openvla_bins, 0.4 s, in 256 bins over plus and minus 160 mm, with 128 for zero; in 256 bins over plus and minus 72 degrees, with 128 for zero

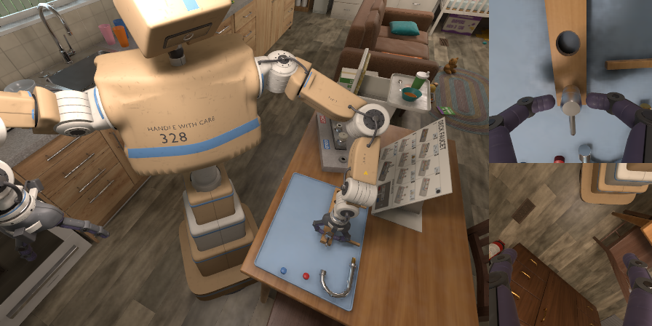R -388 179 517, 2 65 76, 94 -26 20, 126, tips 0 -74 146, 0 74 147. L 320 279 901, 2 65 76, 89 33 -31, 33, tips 0 25 130, 0 -25 130. Base. Camera 1663, -2 -65 -76

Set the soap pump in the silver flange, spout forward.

128 128 128 128 128 128 255 128 128 128 128 128 128 128 128 128 128 128 128 45 128 123 128 128 132 128 128 128 128
